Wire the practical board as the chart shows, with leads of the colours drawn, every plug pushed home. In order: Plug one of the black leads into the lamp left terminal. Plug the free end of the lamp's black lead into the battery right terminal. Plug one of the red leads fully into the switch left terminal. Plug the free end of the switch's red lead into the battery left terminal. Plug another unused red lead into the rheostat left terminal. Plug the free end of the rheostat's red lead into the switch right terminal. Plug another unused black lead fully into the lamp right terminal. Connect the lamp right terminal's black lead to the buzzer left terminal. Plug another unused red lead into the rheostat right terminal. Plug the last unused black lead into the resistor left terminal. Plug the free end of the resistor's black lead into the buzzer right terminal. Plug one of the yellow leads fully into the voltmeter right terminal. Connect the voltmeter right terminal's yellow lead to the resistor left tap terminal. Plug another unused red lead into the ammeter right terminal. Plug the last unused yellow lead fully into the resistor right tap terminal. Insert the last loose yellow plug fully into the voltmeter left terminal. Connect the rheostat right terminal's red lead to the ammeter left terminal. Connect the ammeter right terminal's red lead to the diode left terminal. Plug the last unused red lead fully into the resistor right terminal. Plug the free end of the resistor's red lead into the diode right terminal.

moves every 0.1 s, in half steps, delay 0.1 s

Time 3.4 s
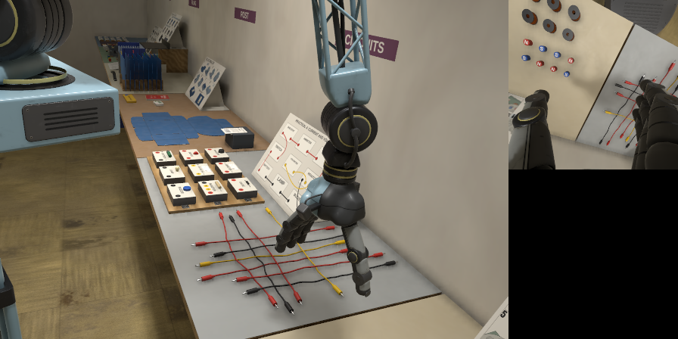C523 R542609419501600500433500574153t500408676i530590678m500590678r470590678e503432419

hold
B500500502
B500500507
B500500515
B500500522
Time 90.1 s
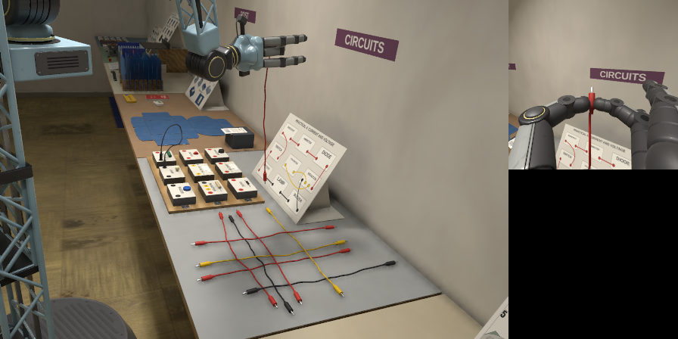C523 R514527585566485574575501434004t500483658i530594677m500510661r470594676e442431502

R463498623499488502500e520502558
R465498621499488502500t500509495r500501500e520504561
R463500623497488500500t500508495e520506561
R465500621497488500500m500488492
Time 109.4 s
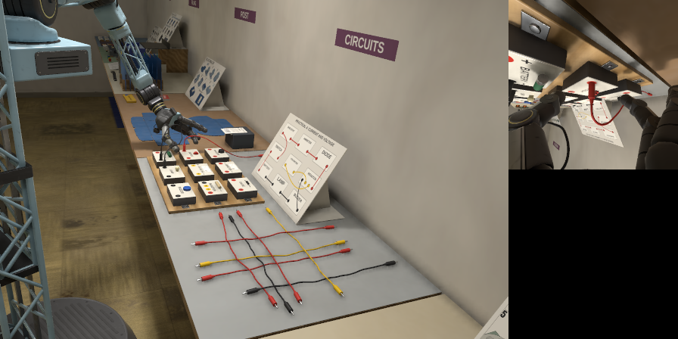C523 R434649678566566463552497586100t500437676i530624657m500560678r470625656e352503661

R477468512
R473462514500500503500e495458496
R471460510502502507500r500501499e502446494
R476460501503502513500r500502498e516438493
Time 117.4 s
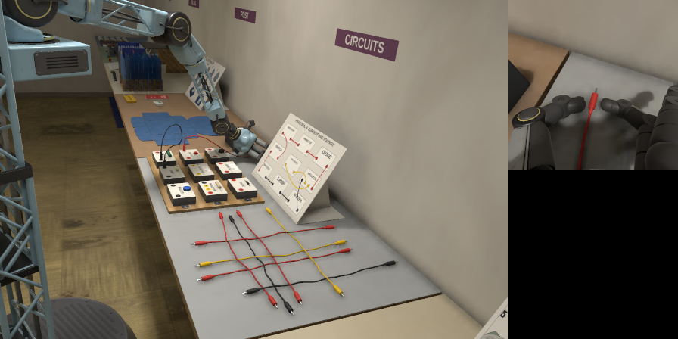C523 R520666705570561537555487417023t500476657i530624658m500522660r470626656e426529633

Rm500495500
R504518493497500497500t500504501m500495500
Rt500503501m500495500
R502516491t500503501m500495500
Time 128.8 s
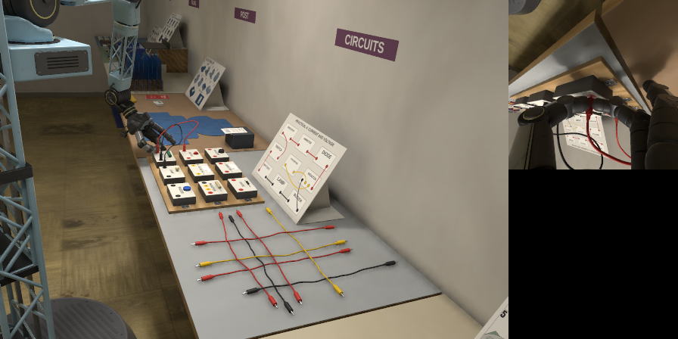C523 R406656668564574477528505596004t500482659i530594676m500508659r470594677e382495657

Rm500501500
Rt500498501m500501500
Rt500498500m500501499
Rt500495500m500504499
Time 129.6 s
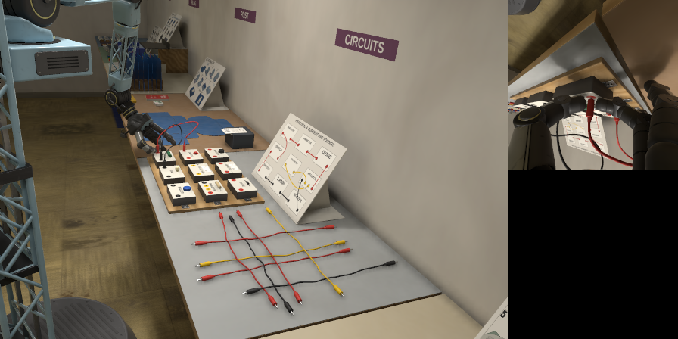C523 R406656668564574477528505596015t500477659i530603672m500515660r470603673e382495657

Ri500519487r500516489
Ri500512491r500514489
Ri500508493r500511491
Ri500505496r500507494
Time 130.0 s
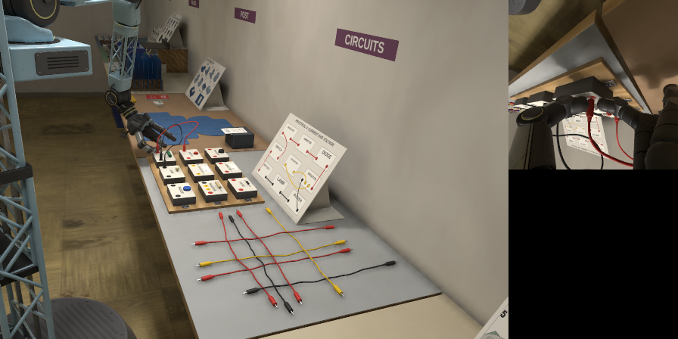C523 R406656668564574477528505596013t500480658i530622659m500516660r470621660e382495657

hold
R500494500
R501474498
R505458497
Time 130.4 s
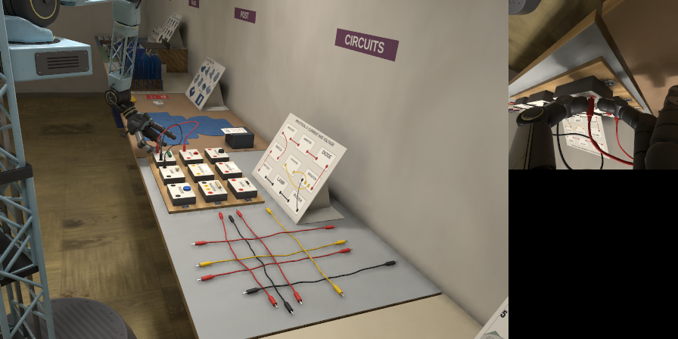C523 R406654668564574477528505596013t500480658i530625657m500516660r470624657e382493656

R508462496
R509476495e501476496
hold
Rr500501500
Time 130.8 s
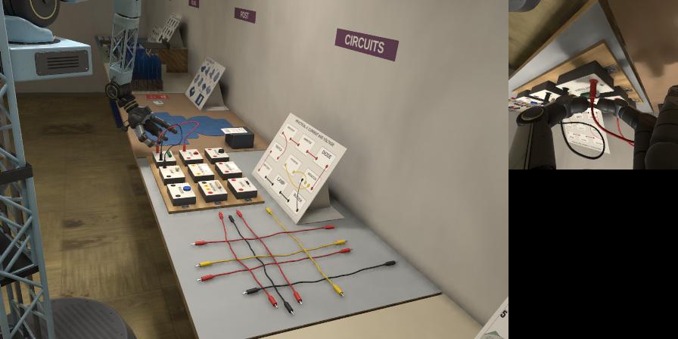C523 R408648667564574478528505596013t500480658i530625657m500516660r470624657e382487655

R500498500
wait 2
Rt500501500
Rt500504500m500496500
Rt500505500m500495500
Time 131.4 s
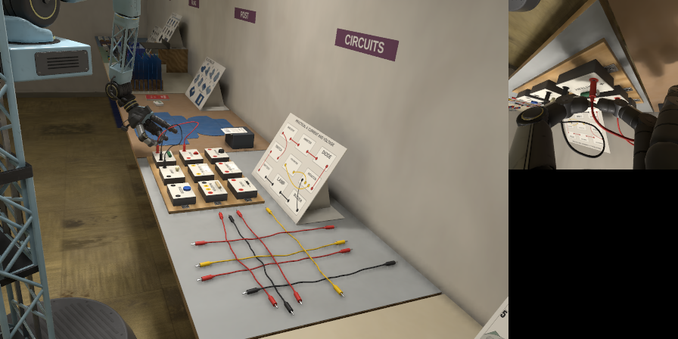C523 R408648667564574477528505596012t500481658i530625657m500516660r470625657e382487655

Rt500505500
Rt500504500m500495500
Rt500504500m500495500
Rt500504500m500495500
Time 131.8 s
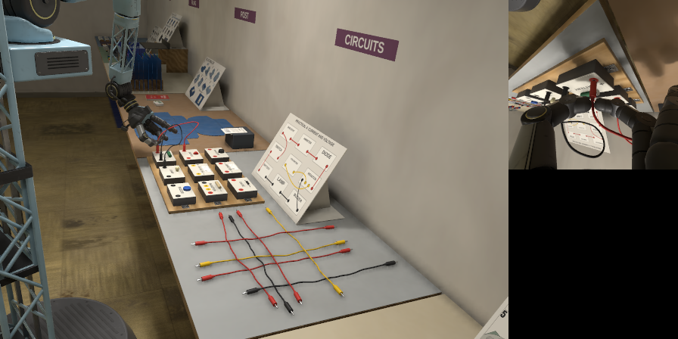C523 R408648667564574477528505596002t500486658i530625657m500511660r470625657e382487655

Rt500500499m500495500
Rt500504497m500494496r500499501
R500506500t500505497i500497502m500493496r500497502
R498512499t500506497i500496503m500492495r500496504
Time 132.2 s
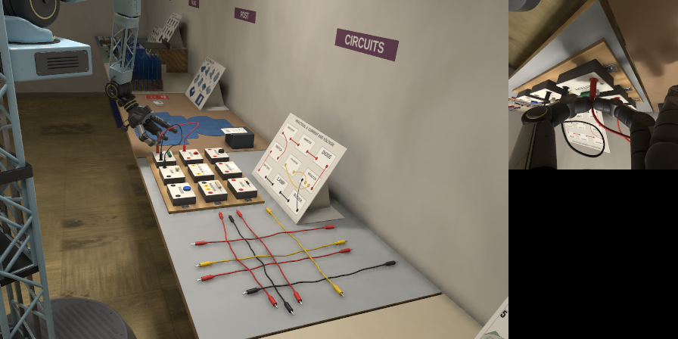C523 R408648668564574477528505596000t500486658i530624657m500509661r470625657e382487655

R498518499t500506497i500496503r500495504
R500524497i500493506m500490495r500493505
R501524498t500507497
R500522500t500507497i500493505m500489494r500494504
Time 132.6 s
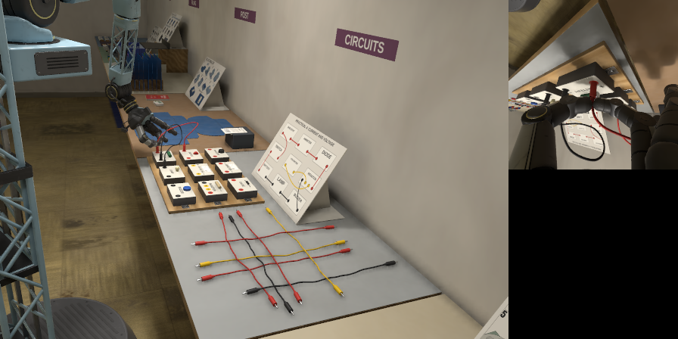C523 R408650667564573477528505596001t500486657i530618663m500510660r470617663e382489656

R500524500t500508497i500497502m500488494r500496503
hold
Rt500509497i500497502m500486494r500497503
hold
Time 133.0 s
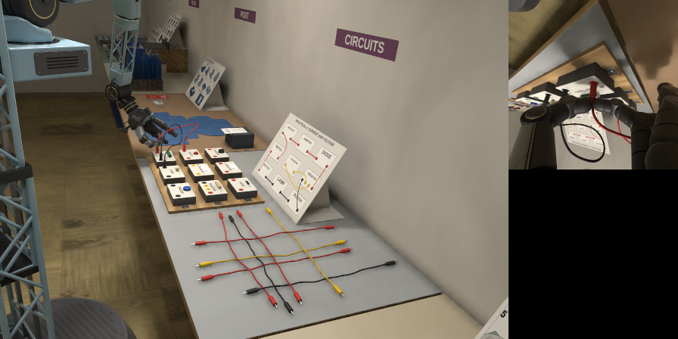C523 R408650667564574477528505596001t500486657i530613666m500510659r470612667e383489656

Rt500510497i500496503m500485493r500497502
R500518500t500504501i500499500m500492499r500499500
R500510500t500482515i500507495m500515512r500507494
R500508500t500464518i500514490m500544518r500514489
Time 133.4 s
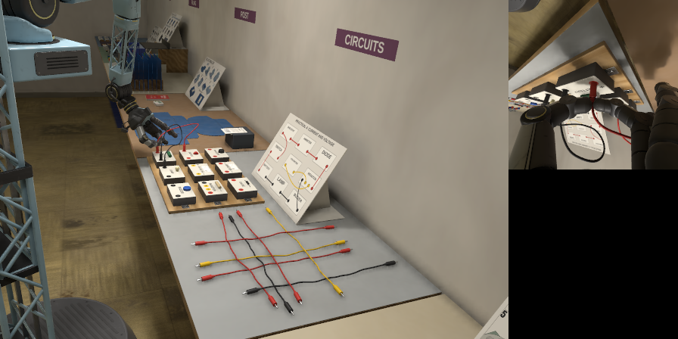C523 R408650667564574477528505596001t500485657i530610668m500510660r470610668e383489656

Rt500453518i500513490m500547516r500513490
Rt500450513i500508493m500538507
Rt500475503m500517501r500504497
Rt500491500
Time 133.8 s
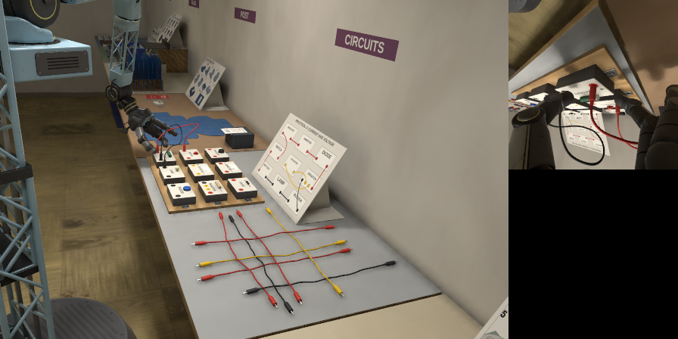C523 R408651668564574477528506596093t500441676i530623658m500557678r470624658e383490656

hold
R497496500
R494490501
R486480504
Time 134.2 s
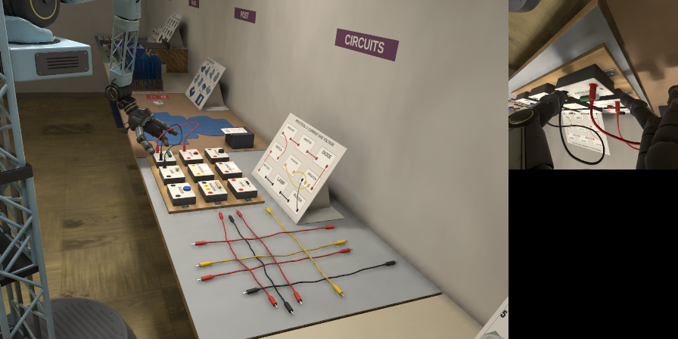C523 R407650668564574477528505596100t500437676i530624657m500560678r470625657e382489656

R478470508
R474462510
R472458508500500503500
R478460505501500508500
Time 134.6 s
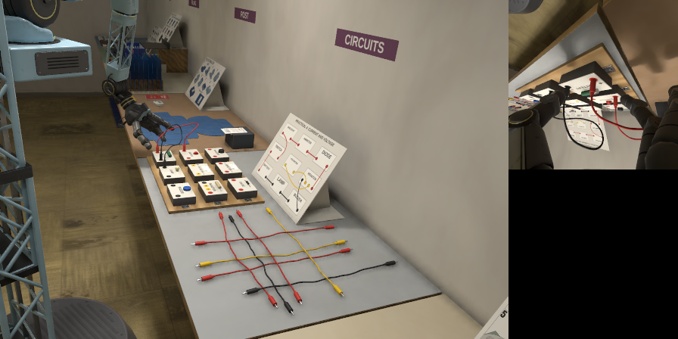C523 R403644669564574478528505596100t500437676i530624657m500560678r470625657e381482655

R487464503500502516500
R504472495501502524500
R515476491501504530500
R523478485503504534500
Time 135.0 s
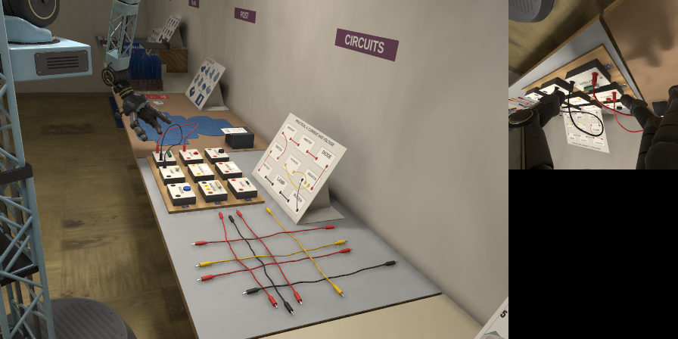C523 R401637669553582478527508596100t500437676i530624657m500560678r470625657e391472649

R524478483503504537500e597454442
R527480483503504537500
R526480485503504537500
R527480486503506537500
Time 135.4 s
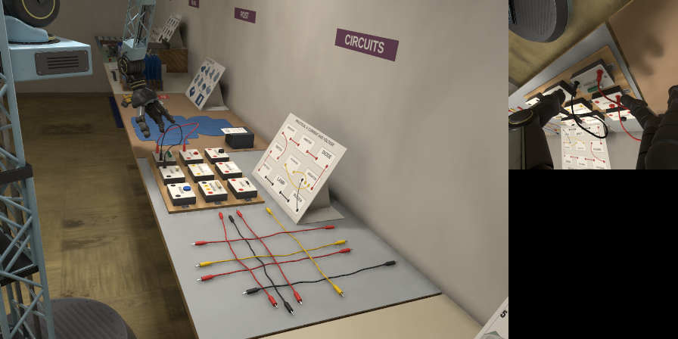C523 R405633666532593479527512596100t500437676i530624657m500560678r470625657e411464636

R527478486503506537500
R526472485503504534500
R524464486504502529500
R520448488502502523500
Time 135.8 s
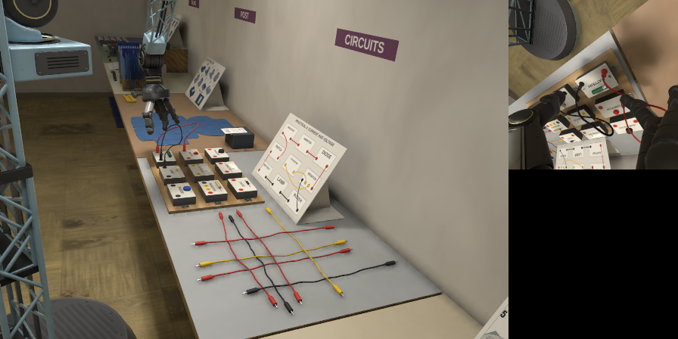C523 R410627663508598481526516595100t500437676i530624657m500560678r470625657e431461619

R517432488500502516500e543464432
R515420491e519446443
R512412492500502503500e505438447
R512416492e500442453
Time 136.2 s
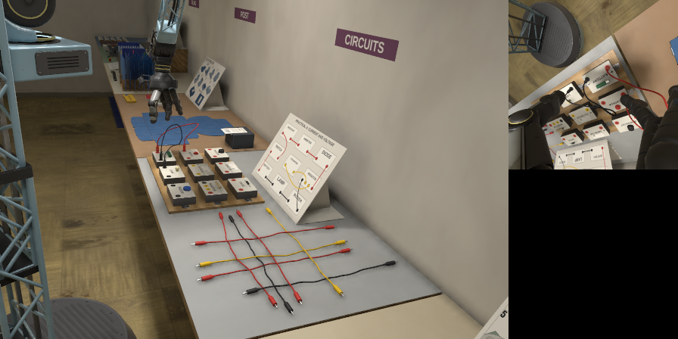C523 R413612661500598482525517595100t500437676i530624657m500560678r470625657e436450606

R511424493e498450459
R509444495e497464469
R505462497
R501480498
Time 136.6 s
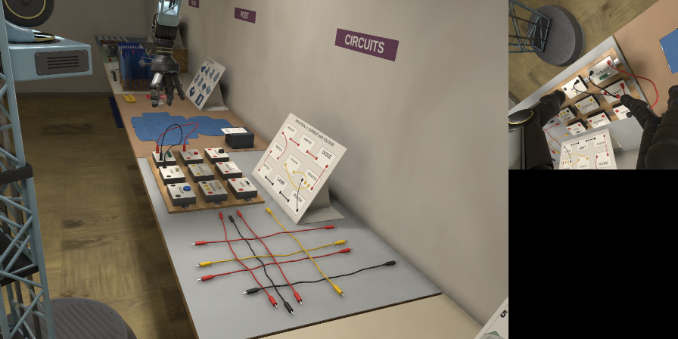C523 R415598659500598483525517595100t500437676i530624657m500560678r470625657e435442599

hold
hold
hold
hold
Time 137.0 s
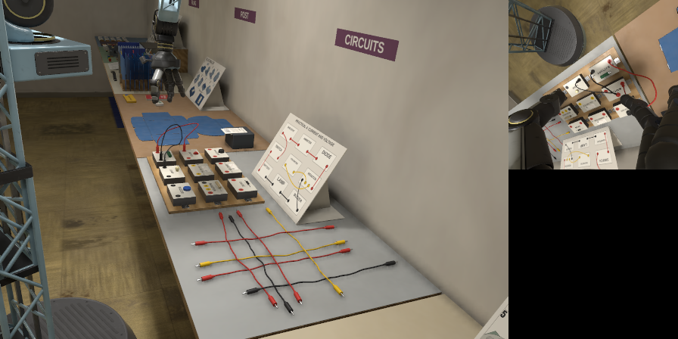C523 R415596659499598482525518595100t500437676i530624657m500560678r470625657e435441599

R501498498
Re498502496
R500498500e496506492
Re496510489
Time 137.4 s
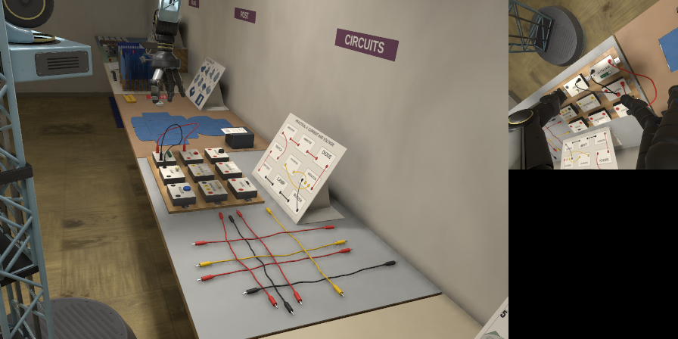C523 R415596659499598482525517595100t500437676i530624657m500560678r470625657e435442598

R500498500e496510486
Re494512485
Re493514484
Re492516481
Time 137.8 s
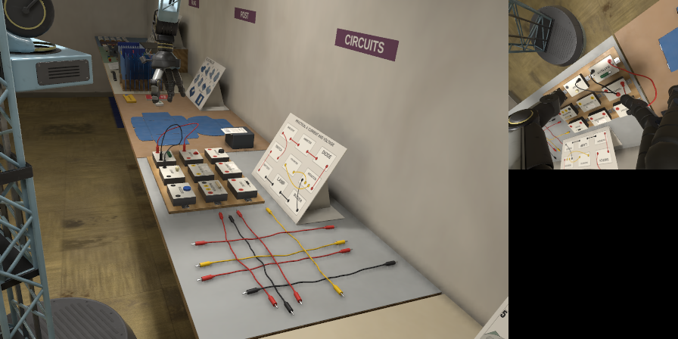C523 R415596659500598482525517595100t500437676i530624657m500560678r470625657e434444595

Re492518481
Re492518481
Re491518482
R500500500e491520482
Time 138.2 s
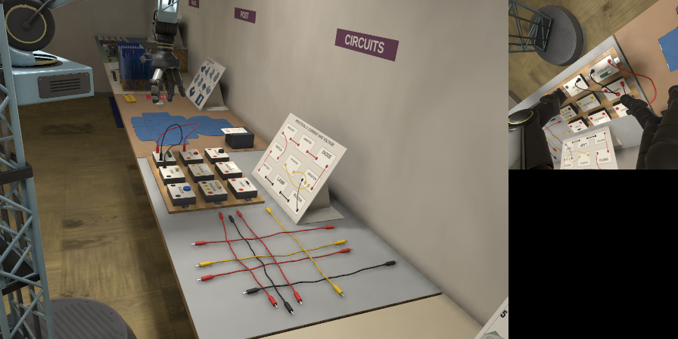C523 R415596659500598482525517595100t500437676i530624657m500560678r470625657e432448591

Re491518482
Re493516486
R500502500e495512491
Re497510495
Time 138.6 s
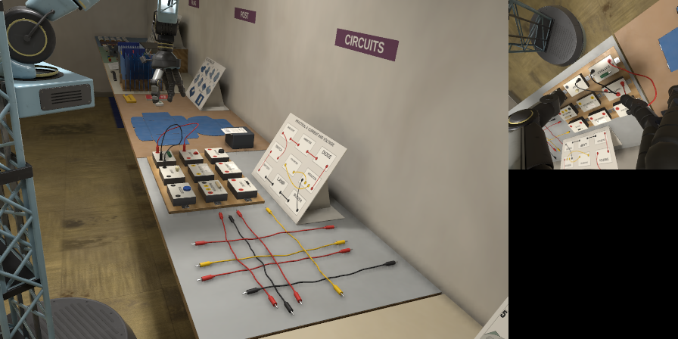C523 R415596659500598482526517595100t500437676i530624657m500560678r470625657e430451587

hold
hold
hold
hold
hold
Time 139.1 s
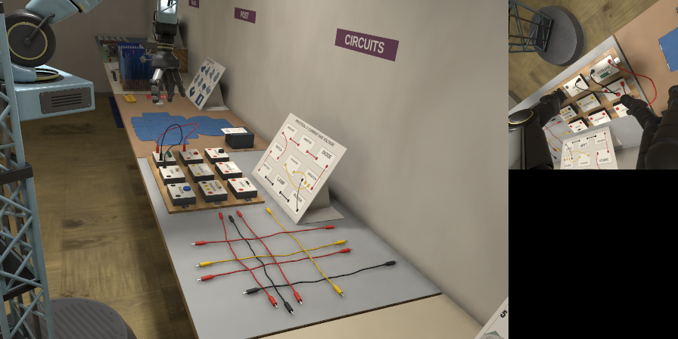C523 R415596659499598482525518595100t500437676i530624657m500560678r470625657e430451587

R507504488500506497500t500502500m500498500
R516506474499514492500t500505500m500495500
R528512453500526484500t500509500m500491500
R538516435499534479500t500511500m500489500
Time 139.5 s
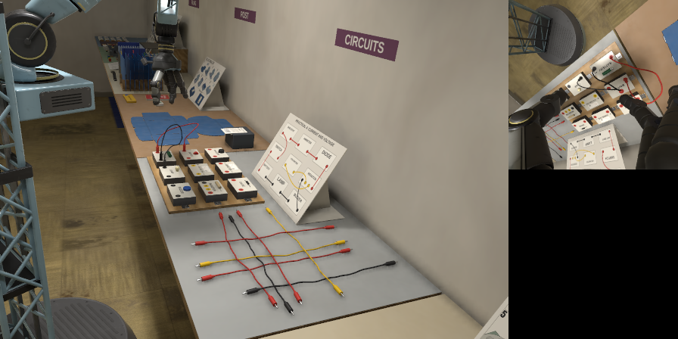C523 R418598654503598481536516592091t500441676i530624657m500556678r470625657e428449586

R549522419500544472500m500489497e454460493
R557524409502550466500t500506500m500489492e446458499
R559524403505554465500t500506496m500489487e449462502
R560524402507554467500t500508491m500489485
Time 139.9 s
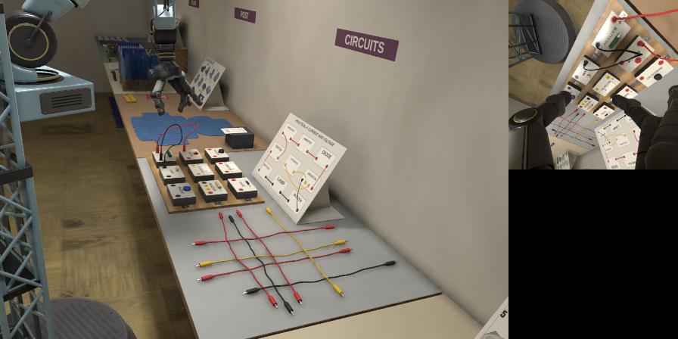C523 R430603635518596480568503573067t500450675i530624657m500540670r470625657e419441585

R559526403507550467500t500510487m500490490
R557524409508548468500t500511485m500490495
R554522412510546469500t500511489m500490499
R553522414511544470500m500495500
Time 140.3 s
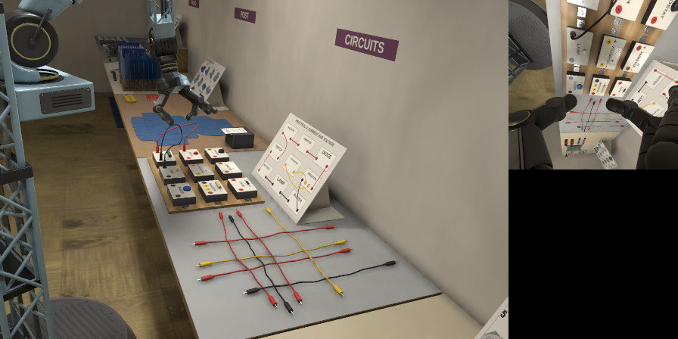C523 R442608616530592477588482543040t500464660i530624657m500528660r470625657e413438587

R552522416511542470500t500505498m500495500
R551522420511542470500t500504500m500496500
R551522420513542472500t500504501
R552522418514542473500t500504501
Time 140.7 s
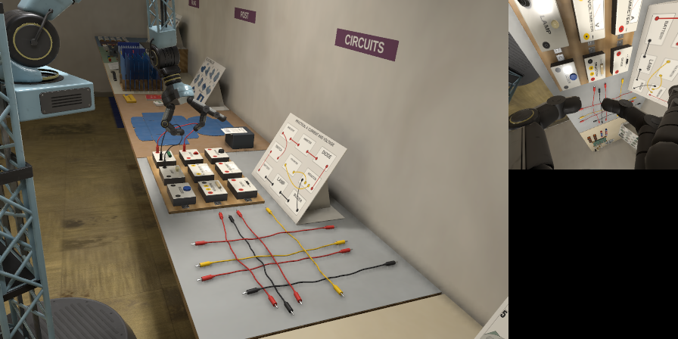C523 R453612598541588474591461512029t500470657i530624657m500523660r470625657e414440590

R553524414514542473500
R557524412514542473500t500504499i500498502m500495497r500498501e554532485
R560526409517544473500t500501501i500501500m500500499r500499500
R562528403520546473500t500503501m500501501r500500499
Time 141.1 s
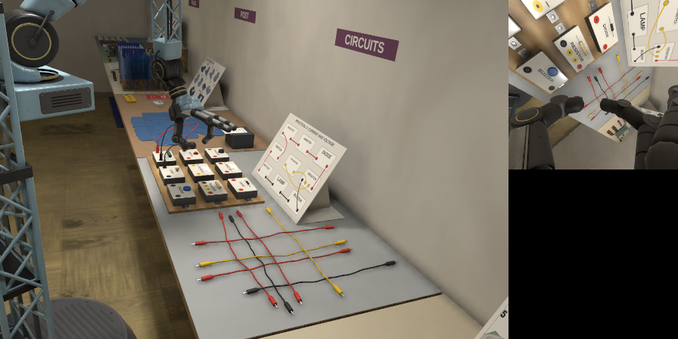C523 R465617580547583470581446478023t500474657i530624657m500520658r470623658e424446587

R563528399521548471500t500503499i500498502m500496499r500499501
R566528399520550470500t500501500i500499500m500501501r500501499
R566528399520550473500t500501500e575544435
R566530399520548473500e571544426
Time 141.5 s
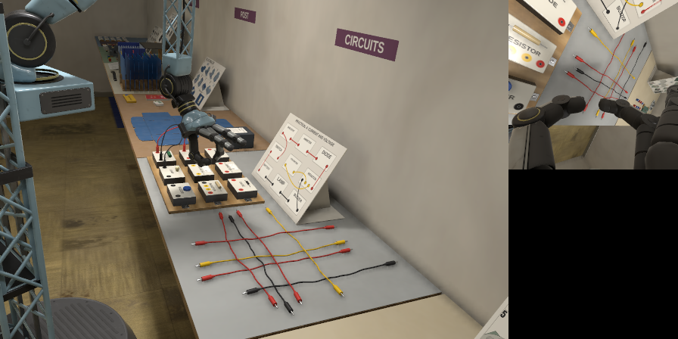C523 R478623558551578464555438444022t500475658i530623658m500520660r470624657e439455576

R567528397520548473500i500502499e565544424
R566528399519548474500i500501500e557542425
R567526400519548474500e551540423
R566530399519548474500
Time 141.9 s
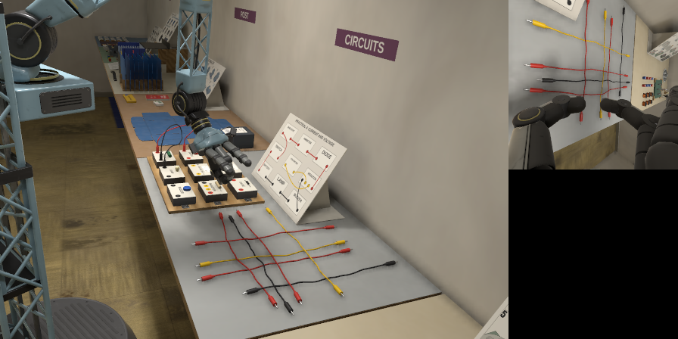C523 R492629536551574456518440422023t500476658i530625657m500521660r470624657e451463560

R564528400516548474500
R563528402516546474500
R565526403514546473500
R566526401513546475500e530546432
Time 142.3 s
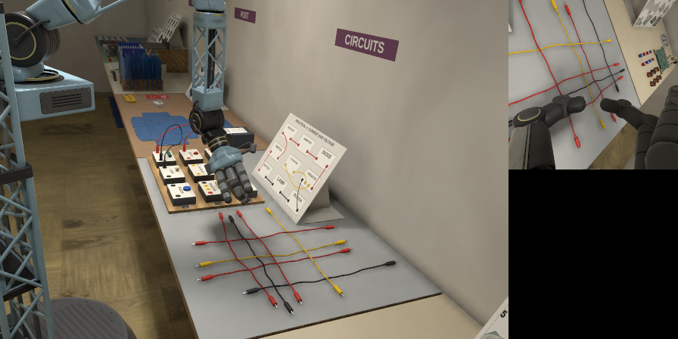C523 R506635515548570447479451416023t500476658i530625657m500521660r470624657e459472546

R566526401512546473500e528548435
R565528403512546473500e527552439
R565528403510546472500e525554445
R565528406507544472500e523556447
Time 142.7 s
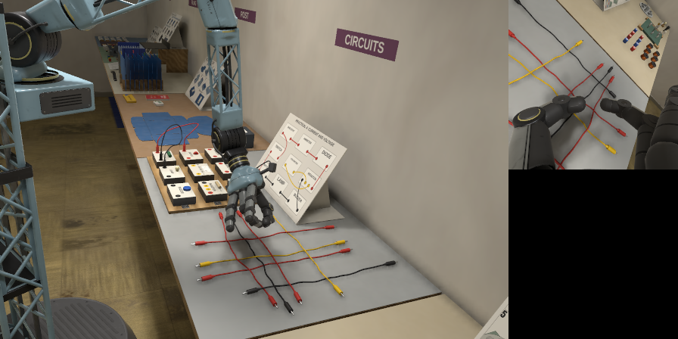C523 R520641493540567437442465426023t500476658i530625657m500521660r470624657e464483533

R561530408506542471500
R555536418504538473500
R543548435502530478500
R531554456501520486500
